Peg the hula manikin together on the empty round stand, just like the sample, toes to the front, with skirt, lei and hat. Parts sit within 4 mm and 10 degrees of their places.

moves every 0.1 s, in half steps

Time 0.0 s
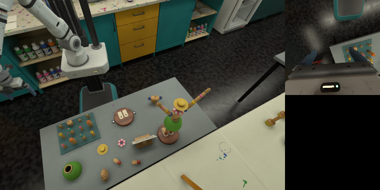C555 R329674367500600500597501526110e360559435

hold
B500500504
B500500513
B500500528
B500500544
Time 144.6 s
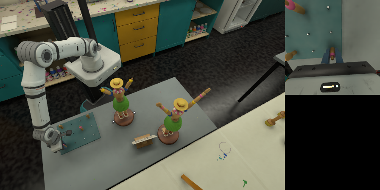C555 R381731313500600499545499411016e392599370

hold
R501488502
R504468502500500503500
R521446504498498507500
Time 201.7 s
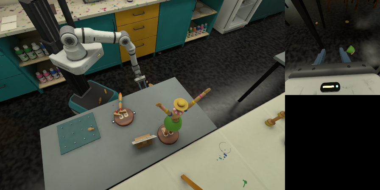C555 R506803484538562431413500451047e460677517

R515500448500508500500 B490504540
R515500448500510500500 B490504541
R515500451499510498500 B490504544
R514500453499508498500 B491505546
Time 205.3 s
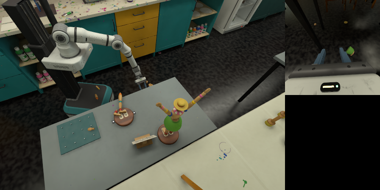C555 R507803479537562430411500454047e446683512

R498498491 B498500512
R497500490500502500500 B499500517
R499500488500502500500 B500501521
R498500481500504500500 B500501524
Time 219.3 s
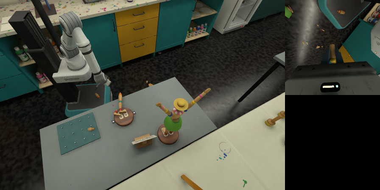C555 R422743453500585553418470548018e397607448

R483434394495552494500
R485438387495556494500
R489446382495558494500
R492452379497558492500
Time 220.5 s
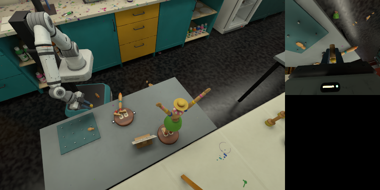C555 R413715375556582508508485599018e365604436

R479482366491542489500
R477484366490540490500
R471488365488538491500
R469490367487536490500
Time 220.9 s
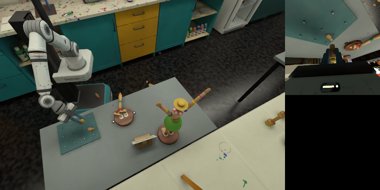C555 R408711346562577484536490593018e362610427

R468494368487536490500
R465496367487536490500
R463500369487534490500
R462506370485532491500
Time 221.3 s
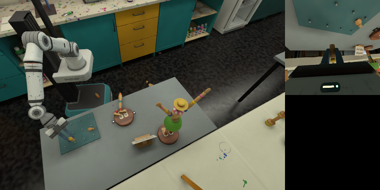C555 R399709314560569459561494579018e359620417

R460514371484532492500
R458524375482532494500
R460540384484530495500
R465554400485526497500
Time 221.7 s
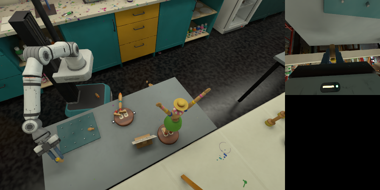C555 R389714287552561439577498564018e357635405

R478560433489518499500
R490554467494510499500
R499532488497504500500
hold
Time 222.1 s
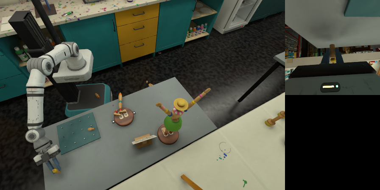C555 R386724278547557432582500557018e357646399

hold
hold
R502516499501500502500
R500530500504500502500
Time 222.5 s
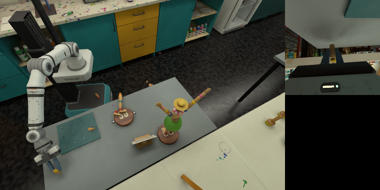C555 R386724278546557432582500557018e357647399

R500530500
R500522500
R500514500
R500508500
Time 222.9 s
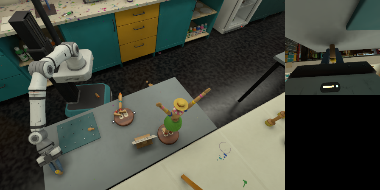C555 R386730278546558433582500557018e357650398

R500508500
hold
hold
R500500500500500500500
hold
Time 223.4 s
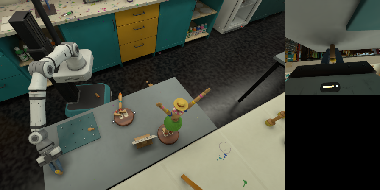C555 R386730278546557432582500557018e357650398

hold
hold
R500502500500500500530
hold
hold
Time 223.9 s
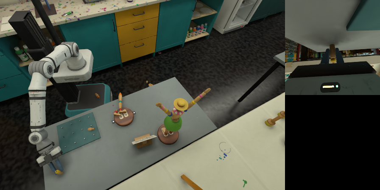C555 R386730278546557432582500557019e357650398

hold
hold
hold
hold
hold
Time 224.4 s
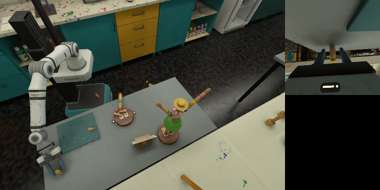C555 R386730277546557433582500557048e357650398

R490488516501500502507
R477476536
R460454556
R453442573501496504500
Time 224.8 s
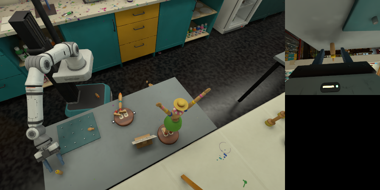C555 R381725284546558433582501557055e355641402

R447434587501490512500
R448440599501486517500
R448454609503482520500
R453468618508478524500
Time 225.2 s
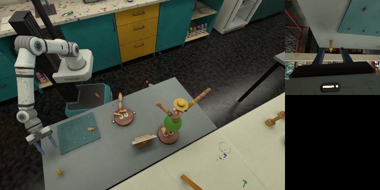C555 R370713305545563437576509564055e349620416

R456486623511476524500
R460502628513476526500
R464518630516476523500
R469530629520476522500
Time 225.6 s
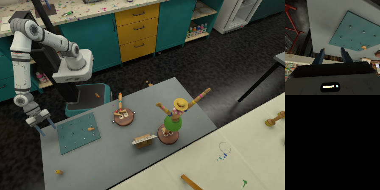C555 R362712329542574448564516575055e346607431

R473544628523476523500
R477554627524478522500
R480562624528480519500
R484570619532480518500
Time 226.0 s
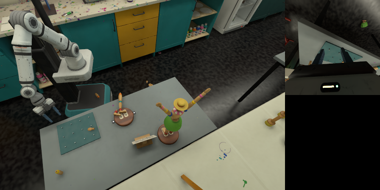C555 R356723360536589471547510588055e345602438

R490578614534480517500
R495584611534482517500
R501590606535486516500
R509594599536488517500
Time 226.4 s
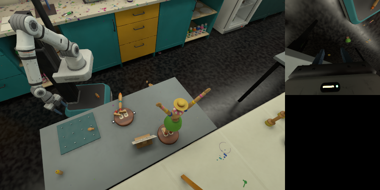C555 R355741383527596498535493593055e346606433

R517598590536490517500
R524598583535492516500
R529598579532496515500
R533598575529500518500
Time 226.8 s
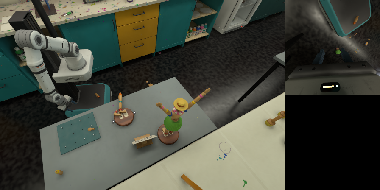C555 R360763402515596524532472591055e352619417

R539598573526502517500
R541596572525502519500
R539594573522504521500
R541592575518506524500
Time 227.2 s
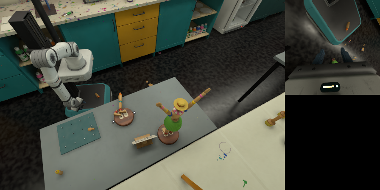C555 R368782416503592540537462584055e367639404

R539590579516508523500
R535586584514508525500
R531584588513508526500
R526582592509510528500
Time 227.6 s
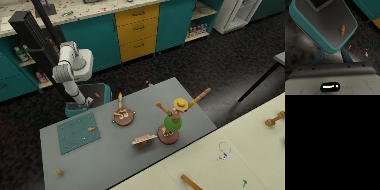C555 R377804436487584552551461576055e387662400

R518578595506510531500
R511576598503510533500
R502574600500512533500
R493570602497512535500
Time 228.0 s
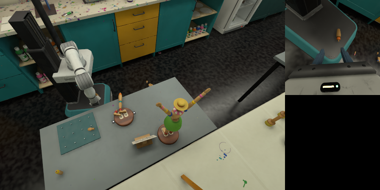C555 R380821458471578556566473571055e408685407

R485564598493510536500
R479558593490510536500
R478546573489508529500
R481532550492506519500
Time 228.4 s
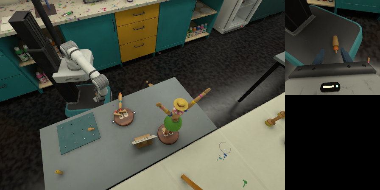C555 R376834477456572554574496567055e426705423

R488516524495504509500
hold
R502500499
R500500500502500499500
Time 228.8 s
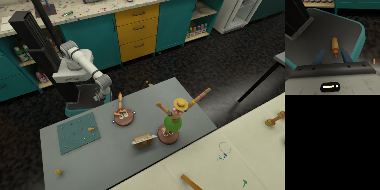C555 R374836481454571553576501565055e428709427

R500500500
R501502502
R501512514
R498524527
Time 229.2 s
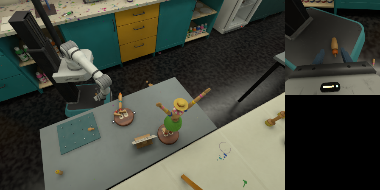C555 R375838482454571554576500565055e428710428

R491528527
R486526524
R485524520
R485522517
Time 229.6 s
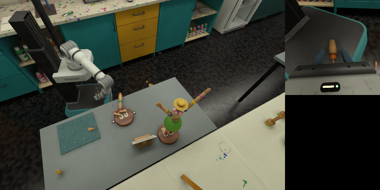C555 R372843487454571554576500565055e430717433

R485520514
R489516511
hold
hold
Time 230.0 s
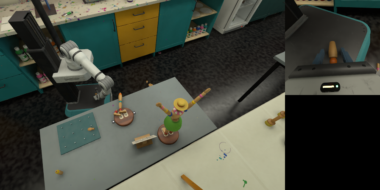C555 R370847490454571554576500565055e429722434

hold
R500500500
R500500500500500500460
R500500500500500500460
R500500503500500500460
